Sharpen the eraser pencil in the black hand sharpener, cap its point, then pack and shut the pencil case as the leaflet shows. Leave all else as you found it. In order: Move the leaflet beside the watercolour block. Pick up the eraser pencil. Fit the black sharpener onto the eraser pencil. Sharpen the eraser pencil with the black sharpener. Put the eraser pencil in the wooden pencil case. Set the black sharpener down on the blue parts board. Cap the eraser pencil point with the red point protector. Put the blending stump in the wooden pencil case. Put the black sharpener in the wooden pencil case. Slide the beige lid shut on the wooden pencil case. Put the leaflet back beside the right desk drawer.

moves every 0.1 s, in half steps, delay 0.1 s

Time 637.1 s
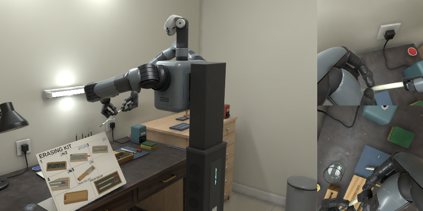C511 R443603762432548445543587523002t516534623i525560625m506545563r486543556e534503762 L429611752563574523570457443000t517463608i524449610m506456569r487459561e420557635

R501496502517488514500t501485500i501514500m500500506r500499505 Lt504488494m500500497r500499497
R500498500537476529500i501508500m500500506r500499505 Lm500500497
R499496498539474533500m500500505r500499505
R501498497525482522500t500499501m500500504r500499504 Lm500499499r500499498
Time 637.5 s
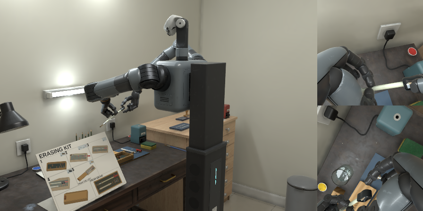C511 R443602762432548445526586543025t517518623i526575625m506544572r487541563e536500761 L429611752563574523570457443000t517463608i524449610m506456565r487458558e420557635

R502500499515490513500
R500500500513492510500
R500500500510492509500
R500500500510494509500
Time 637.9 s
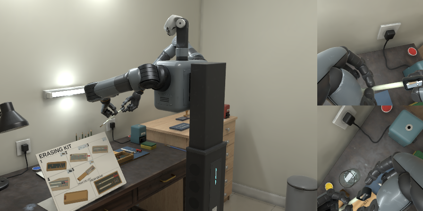C511 R443602762432548445513582556025t517517624i526575625m506544574r487540566e535495758 L429611752563574523571457443000t517463608i524449610m506455564r486457556e420557635

R502502499510494509500
R500500500510492509500
R501500502510492509500
R501500502512494508500
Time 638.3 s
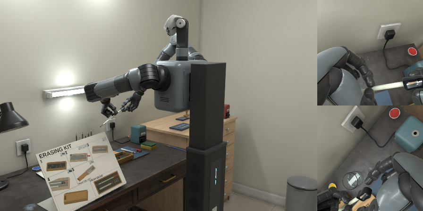C511 R443602762432548445504578562025t517517624i526575625m506544574r487540566e532493755 L429611752563574523571457443000t517463608i524449610m506455564r486457556e420557635

R499500498513494510500
R499498498511492510500
R501500497510492509500
R503502501513492510500e500506504
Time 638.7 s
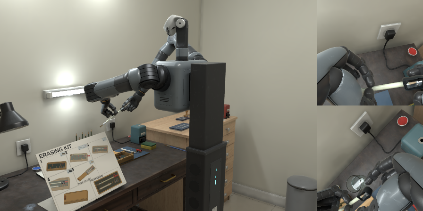C511 R443602762431548445495572569025t517517624i526575625m506544574r487540566e527490752 L429611752563574523571457443000t517463608i524449610m506455564r486457556e420557635

R501502502534478527500
R499502503558458546500
R500502500572448558500e547564560
R499500498574446563500e583604583
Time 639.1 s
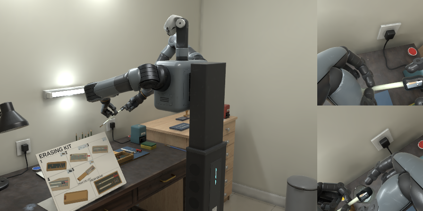C511 R443602762432548445463542583025t517517624i526575625m506544574r487540566e529494755 L429611752563574523571457443000t517463608i524449610m506455564r486457556e420557635

R502498504574448563500e606630582
R503496512574450563500e596626558
R501496513574450563500e553608531
R499498503574448563500e513592514
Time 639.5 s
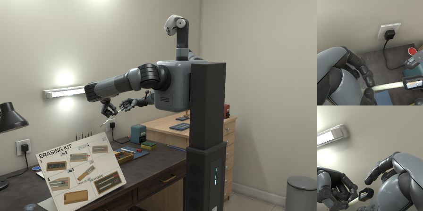C511 R442603764432549446429472564025t517517624i526575625m506544574r487540566e547518770 L429611752563574523571457444000t517463608i524449610m506455564r486457556e420557635

R498498495574446563500
R498498495574446563500t500502500i500499500e472574497 Le500500500
R498498496567450558500i500498500
R501498497559456548500t500507499i499494499m500500499r500500499
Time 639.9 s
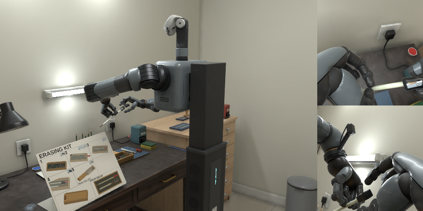C511 R441602764431549447441420504024t517518624i526574625m506544574r487540566e546535771 L429611752563574523571457443000t517463608i524449610m506455564r486457556e420557635

R500496496538470531500t500503500i500497500m500500501r500500501
Rt501505499i500496499m500499500r500501500
Rt500499500i500501500m500500501r500500501
hold
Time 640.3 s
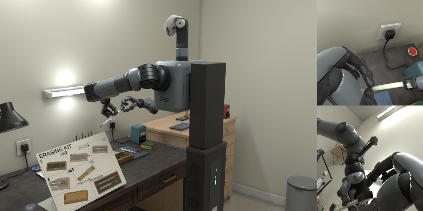C511 R441601763431548446458413475016t517523623i526569624m506544575r487541566e540541770 L429611752563574523571457443000t517463608i524449610m506455564r486457556e420557635

R502500499500500500500
hold
R500500500
hold
Lt505487494i499514489m500500499
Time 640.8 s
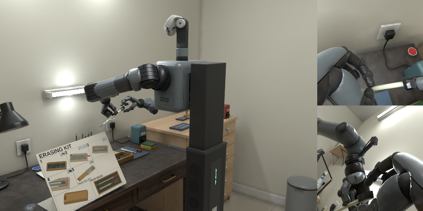C511 R441601763431548445458413475019t517522623i526571624m506544575r487540567e540541770 L429611752563574523571457443000t517463608i524449610m506455564r486457556e420557635

hold
Lt505486494
Lt504490496i499512491
Lt503493497i499509493m500500502r500501501
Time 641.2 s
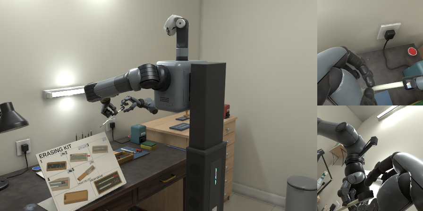C511 R441601763431548445458413475019t517522623i526571624m506544575r487540567e540541770 L429611752563574523571457443000t517463608i524449610m506455563r486457556e420557635

Lt502496498i499506496m500501503r500501503
Lm500501504r500501504
Rt500501500 Lm500501504r500501504
R499502503501492508500t500505500i500497500 Lt503495498
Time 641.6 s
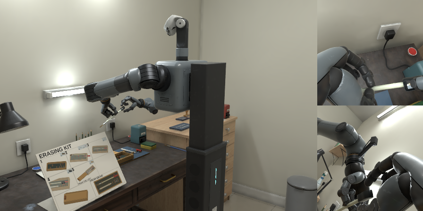C511 R441601763431548445458413475019t517522623i526571624m506544575r487540567e540541770 L429611752563574523571457443000t517464608i524449610m506456566r487458559e420557635

R497506503503484516500 Lt503494498i500507495
R496506502503488512500t500504500i500497500
Rt500504500i500497500 Lt502493497i499508494
Ri500497500 Lt502492497
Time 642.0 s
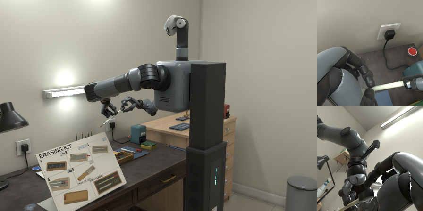C511 R441602764432544441467410471013t517526623i525568624m506544575r487540567e536547768 L429611752563574523571457443000t517464608i524449610m506456569r487459561e420557635

Rt500503500i500497500 Lt502491496i499509493
Rt500504500i500497500 Lt503491496m500500499r500500499
Ri500497500 Lt503490496i499510493
Rt500504500i500497500 Lt503489495i499511492
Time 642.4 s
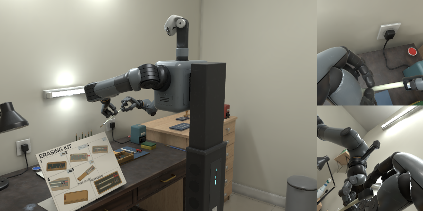C511 R441602764432544441467410471007t517530623i525565625m506544575r487540567e536547768 L429611752563574523571457443000t517464608i524449610m506456569r487459561e420557635

Rt500504500i500497500
Rt500504500i500496500
Rt500504500i500496500 Lt504488494i499512491m500500499r500500499
Rt500504500i500496500
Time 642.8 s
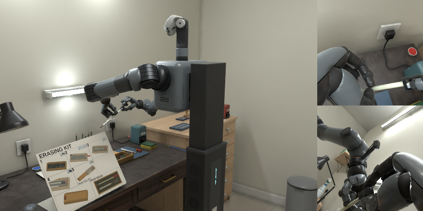C511 R441602764432544441467410471001t517535624i525561625m506544575r487540567e536547768 L429611752563574523571457443000t517464608i524449610m506456568r487459560e420557635

Rt500504500i500496500
Rt500502499i500498499 Lt503491496i499510492
Rt501507497i500493497m500500498r500500498 Lt503494498i500507495
Rt502513495i499488495m500500497r500500497 Lt502496499i499506496m500500502r500500501
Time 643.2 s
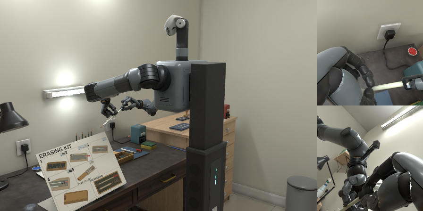C511 R441602764432544441467410471000t517537624i525558625m506544575r487540567e536547768 L429611752563574523571457443000t517463608i524449610m506456567r487459560e420557635

Rt502515495i499486495m500500497r500500497 Lr500500502
R497504497i499487495m500500497r500500497
R493506494496502495500m500500497r500500497 Lt502495498m500500502r500500502
R495508494472518475500m500500497r500500497e512484508 Lt503494498
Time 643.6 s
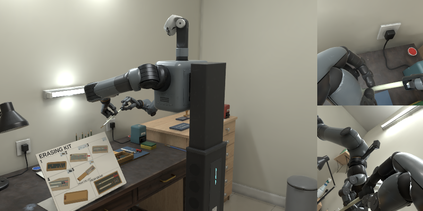C511 R441602764432544441467410471000t515539623i524557624m506544572r487540563e536547768 L429611752563574523571457444000t517464608i524448610m506456569r487459561e420557635

R498508496446536452500t504513495m500500497r500500497 Lt503494497i500508494
R503506497430544437500 Lt503493497
R503504497427548434500m500500497r500501497e556446517 Li499509494
R502502495427548434500 Lt503492497i499510493m500500499
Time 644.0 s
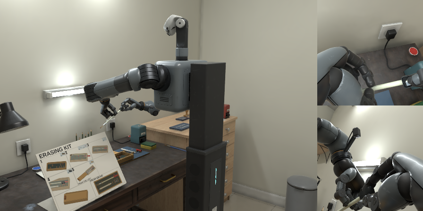C511 R440604764433544441439422512000t515540623i524556624m506544568r487540560e543540771 L428612751563574523571457444000t517463608i524448610m506456570r487459562e420557635

R501504493427548434500m500500497e541438504 Lt503492496
R499502494429546435500t505513496i499487495r500501499
R500502489433540438500e494422492 Lt503490496i499511492r500500499
R501502488434540440500e461402480
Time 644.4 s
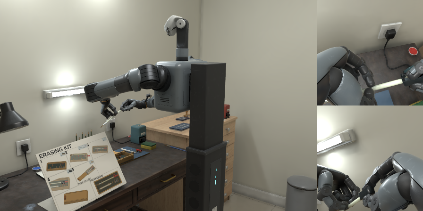C511 R441604764432544442429478567000t515540623i524556624m506544564r487541557e552528772 L428612751563574523571457444000t517463608i524448610m506456570r487459562e420557635

R501502488433540438500e434392466 Lt503489495i499512491m500500499
R500502485432540436500e412384445
R498498490429544435500e403390429 Lt504488494i499513490r500500499
R497496493429546433500e418420434
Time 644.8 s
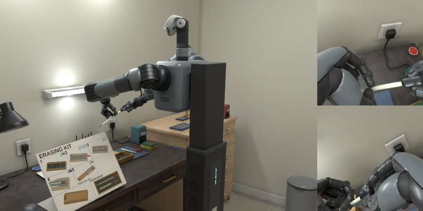C511 R442604762432542440457544579000t515539623i524556624m506544564r487542557e541506765 L428612751563574522571457444000t516463608i524448610m506456569r487459562e420557635

R498498495428546431500t506514495m500501499r500501499e452462460 Lt505487494i499514489m500500499
R498498495425546430500e484508498
R498500496425546430500e501550526 Lt505486493i499515488r500500499
R500502500439538442500e503564531
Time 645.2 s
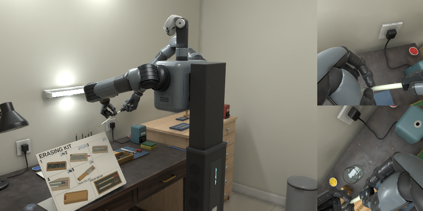C511 R441603761432542440515588545000t515539623i524556624m506545563r486543556e531498758 L428612751563574523571457444000t516463608i524448610m506456568r487459561e420557635

R500502500466520469500 Lt506485492i499517487m500499499
R498500496489506490500
Lt506484491i499517486r500499499
hold
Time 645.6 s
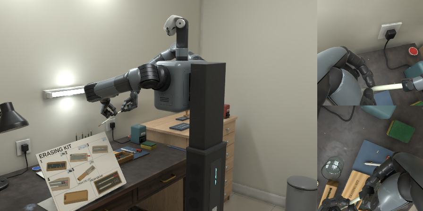C511 R442603762432544441545588514000t515539623i524556624m506545563r486543556e532506762 L428612752563574523571457444000t516463608i524448610m506456567r487459560e420557635

R498502496501498502500 Lt506482490i499518484m500500499
R500504500503498503500
R500504500504496505500t504509497i499493497e510506507 Li499519484m500500499r500500499
R500500500505496506500t501501500i500499500 Lt507481489i499520483m500500499
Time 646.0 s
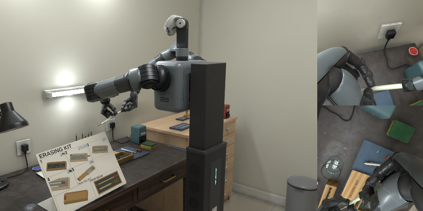C511 R442603762432544441544589516000t515539623i524556624m506545563r486543556e532506762 L428612751563574523571457444000t516463608i524448610m506455566r487458559e420557635

R501500497505496506500t500499500i500501500e514506507
R501500497504496505500t500499500i500502500
R500500500503498503500t500499500i500502500e511506506 Lt507480488i499521482m500500499
R501498502503498503500t500498499i500503500e512506508 Lr500500499
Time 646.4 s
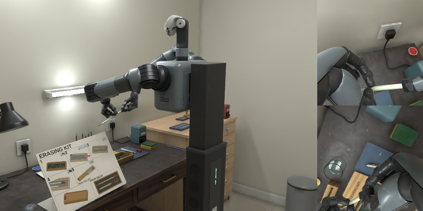C511 R442603762432543440540590520000t515536624i524557624m506545563r486543556e534507764 L429612752563574523571457444000t516463608i524448610m506455565r487458558e420557635

R503498503503498503500t501491499i501509500m500499503r500499503e511504506 Lt507483491i499518485m500500498r500499498
R503498503504498505500t502484500i501514501m500499507r500498506 Lt506488494i499514489m500499498
R503498503514492511500t502480500i501515501m500498507r500497507 Lt505490495i499512490
R501498502532480527500t502488500i501509500m500500507r500499506 Lt504493497i499510493m500500501
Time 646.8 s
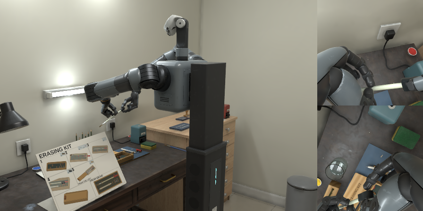C511 R442603762432543440537590523011t516527623i525566624m506544567r487542559e537508765 L429611752563574523571457443000t516463608i524449610m506455563r486457556e420557635

R500498500547472541500t500496500m500500505r500500504 Lt503496499i499506496m500501502r500501502
R501498497547470542500t500501500i500501500r500500503 Lm500501504r500501503
R500498496545470541500 Lt503496498m500501504r500501504
R500500496545470541500e442452454 Lm500501504r500501503
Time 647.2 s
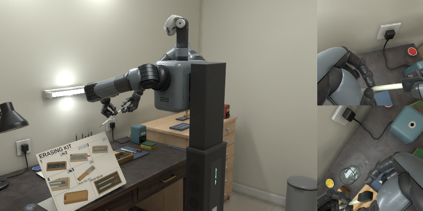C511 R442603763433544441507584554026t517516623i526575625m506543574r487540566e539501763 L429611752563574523571457443000t517463608i524448610m506456565r487458558e420557635

R500500500548468544500e456476469 Lt503495497i500507495m500500502
R499502507553468546500e484510498 Lt502494497
R502504504555466550500e518540529 Lt502493497i499508494
R502502504564460559500e559580559 Lt502492497
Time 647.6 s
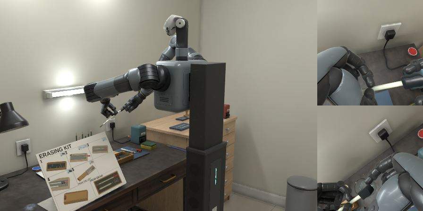C511 R442603762433544440467555577026t517517623i526575625m506543574r487540567e531497758 L428611751563574523570457443000t517464608i524449610m506456569r487459561e420557635

R502500504571454565500e591616571 Lm500500499
R500498509574454568500e597636560 Lt503491496i499509493r500500499
R499496513575454570500e557618534 Lt503490496i499510493
R501498508575452570500e510596513 Lt503490495m500500499
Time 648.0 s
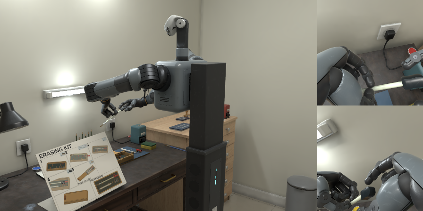C511 R442603763433544440430490571026t517517623i526575625m506543574r487540567e546519770 L429611752563574523571457443000t517464608i524449610m506456568r487459561e420557635

R498500496574450568500e486588502 Lt503489495i499511492e500500500
R498500496574452568500
R499498498571452565500t500503500i500496500 Lt503488494i499512491m500500499r500499499
R499498498563458557500i500497500e444552483
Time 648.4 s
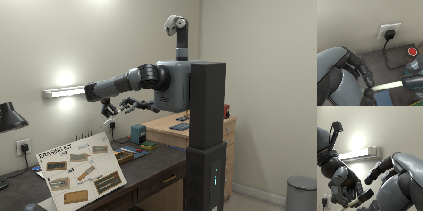C511 R441603764432545442435426519026t517517623i526575625m506543574r487540567e545537771 L429611752563574523571457443000t517464608i524449610m506456567r487459560e420557635

R498496496548468544500t500500501i500499500 Lt504487494i499513490m500500499
R498496496526482524500t500500501i500499500
Rt500506499i499493499m500500499r500500499 Lt504486493i499514489m500500499r500500499
Rt500503500i500498500m500500501r500500501
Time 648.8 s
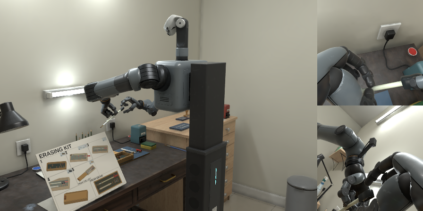C511 R441602764432544441462410476023t517518624i526573625m506543574r487540567e537545768 L429612752563574523571457443000t517463608i524449610m506456566r487458559e420557635

Rt500501500i500501500r500500501 Lt505485492i499515488m500499498r500500499
Rt500499500
Lt505484491i499516487r500499499
R498500501
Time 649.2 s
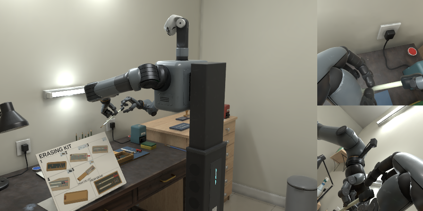C511 R441602764432544441463410476019t517521624i526571625m506543575r487540567e536545768 L429611752563574523571457443000t517463608i524449610m506455564r487458558e420557635

R498500501
hold
hold
R497498499507492501500t500504500i500497500
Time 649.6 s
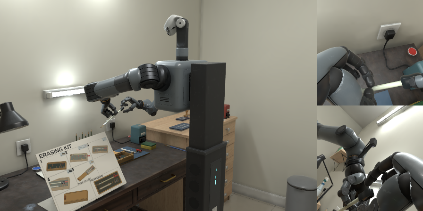C511 R441602764432544441463410476019t517521623i526571625m506543575r487540567e536545768 L429611752563574523571457443000t517463608i524449610m506455564r486457557e420557635

R492498497514486502500t500505500i500496500
R492498497512490501500i500496500
Rt500504500i500496500
Rt500503500i500496500
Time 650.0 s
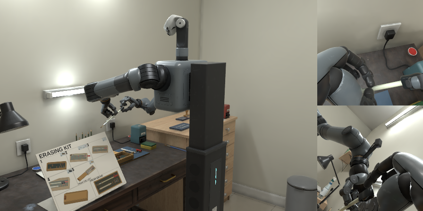C511 R440602763436548440465412467013t517526623i525567625m506543575r487540567e533546767 L429611752563574523571457443000t517463608i524449610m506455564r486457557e420557635

Rt500503500i500496500
Rt500503500i500496500
Rt500504500i500496500
Rt500504500i500496500
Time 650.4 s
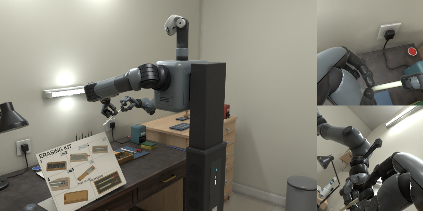C511 R440602763436548440465412467006t517530623i525562625m506543575r487540567e533546767 L429611752563574523571457443000t517463608i524449610m506455564r486457557e420557635

Rt500504500i500496500
Rt500504500i500496500
Rt500504500i500495500
Rt500503499i500496499m500500499r500500499
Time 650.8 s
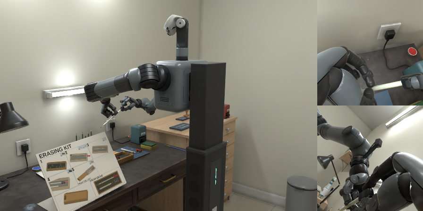C511 R440602763436548440465412467001t517534624i525558625m506543575r487540567e533546767 L429611752563574523571457443000t517463608i524449610m506455564r486457557e420557635

Rt501508497i499492496m500500497r500500497
Rt502513495i499487494
Rm500500497r500500497
R497502497499502498500t502512496i499488495m500500497r500500497
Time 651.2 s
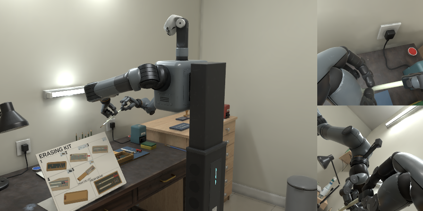C511 R440602763436548440465412467000t516537622i524555624m506544572r487540565e533546767 L429611752563574523571457443000t517463608i524449610m506455564r486457557e420557635

R495506494493506494500t502509497i499490496m500500497r500500497
R496508495470522472500t502504499i499494498m500500497r500500497
R499508498443540446500t503505499m500500497r500500497e546456519 Lt505483492i499517486m500500499r500500499
R504504498432550436500t503507498i499492497m500500497e557440520 Lt505484492
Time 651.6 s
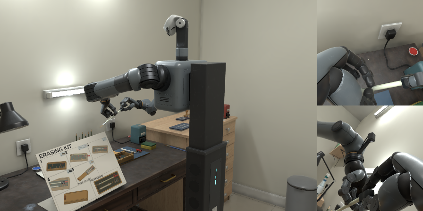C511 R439603763436548440449415487000t515537622i524556624m506544569r487540561e536544768 L428612751563574523571457444000t516463608i524449610m506455564r486457557e420557635

R503504497431552434500t503509497i499490496m500500497r500501497 Lt505487494i499515489m500500501r500501500
R500502496430552432500t503510497i499489496m500500497e552440509 Lt504490496i499512491m500501502r500501502e500498500
R502502495430550432500t503512497i499487495m500501498 Lt504493497i499510493m500501503r500501503
R501502493437546438500m500501498r500501499 Lt503495498i499508494m500501504r500501504
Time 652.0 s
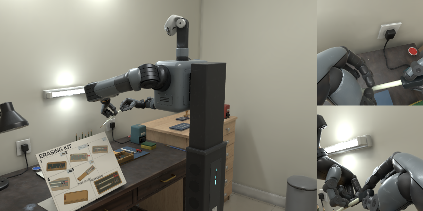C511 R440604764435547440424458549000t516537622i524555624m506544565r487541557e548532772 L429612752563574523571457444000t517463608i524448610m506456565r487458558e420557635

R500502491444540444500t504512496e499434492 Lt503494497
R501502488444538444500r500502499e453404477
R500502489441542441500e420386459 Lt503492497i499509493m500500501r500500501
R498500490437546438500e405384439
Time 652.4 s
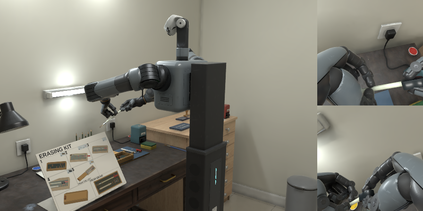C511 R441604763436547439440518578000t515538622i524555624m506545563r486543556e548517770 L429612752563574523571457444000t516464608i524448610m506456568r487459561e420557635

R498498490433548433500e400394424 Lt504491496i499511492
R497496493432548432500e415420426
R496496495431550430500e447462456 Lt504490495i499512491
R497498497432550430500t505511497i499488495e480508494
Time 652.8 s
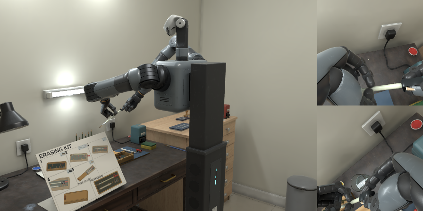C511 R440603761435546439491575566000t515539622i524554624m506545563r486543556e530497757 L428612751563574523571457444000t516464608i524449610m506456569r487459562e420557635

R499500498430550432500e498546525 Lt504488495r500500499
R500500500438544440500t505512496e502564534 Lt505488494i499513490m500500499
R500500500465524465500
R499500498488508488500 Lt505487494i499514489
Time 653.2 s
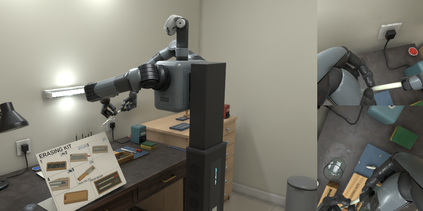C511 R441603762435547440545587520000t516538623i524554624m506545563r486543556e529503760 L428612752563574523571457444000t516463608i524449610m506456568r487459561e420556635

R498498495
Lt505486493i499515488r500500499
hold
R497502499503498501500e504506505 Lt505485492i499516487m500499499
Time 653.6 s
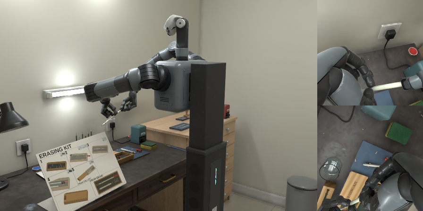C511 R441603761435547440547586518000t515537623i524554624m506545563r486543556e528505761 L429612751563574523571457444000t516463608i524449610m506456568r487459560e420557635

R498502501504496505500t505512496i499489495
R500502500505494506500t502505498i499495498 Lt506483491i499517486m500500499r500499499
R502500499507494506500t500499500i500501500e511502506
R502498499506496504500t500499500 Lt506482491i499518485m500500499
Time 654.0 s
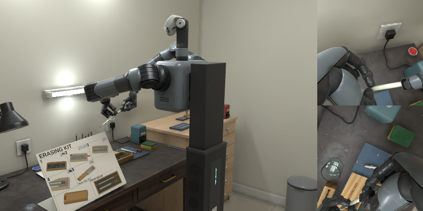C511 R441603762436547440544587522000t515536623i524555624m506545563r486543556e530506761 L429612752563574523571457444000t516463608i524449610m506456567r487458559e420557635

R500500500504498505500t500499500i500502500e511504506
R499500503t500498500i500502500e512508508 Lt506482490i499519484m500500498r500500499
R501498502502498504500t500497500i500504500e512506508 Lt506483491i499518485m500500498r500500498
R503498501504496505500t501489500i501510500m500499505r500498504e511500504
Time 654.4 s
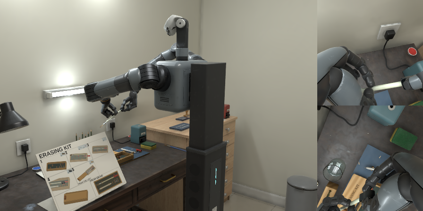C511 R441603762436547440541588525001t515534623i524557624m506545563r486543556e533507763 L429611752563574523571457443000t516463608i524448610m506456565r487458558e420557635

R503498503507496506500t502482500i501515500m500500506r500499505 Lm500499499
R501496502519486518500t501486501i501514501m500501507r500499505 Lr500499499
R500496500537472534500t501493501m500500506r500499505
R500498500545468541500m500499505r500499505
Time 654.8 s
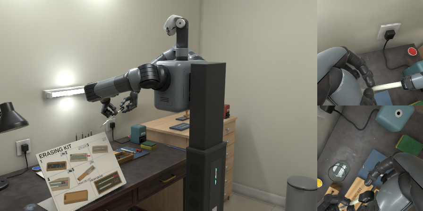C511 R441603763436548439529588538025t516518624i526573625m506545570r487542561e535506763 L429611752563574523570457443000t516463608i524448610m506455564r486457557e420557635

R501500497543468542500r500499504
R500500496540468541500m500500502
R501500497540470541500e446454452
R501500502542472540500e457476467
